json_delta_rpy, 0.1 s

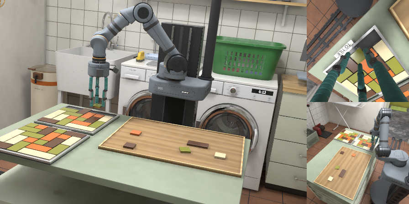R 361 -275 64, 0 1 -100, -1 100 1, 48. Camera 1891 456 573, -92 -27 -27, -31 95 9

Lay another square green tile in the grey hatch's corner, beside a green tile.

{"arm": {"position": {"x": -0.5, "y": -23.3, "z": -0.9}, "grip": 0.30}}
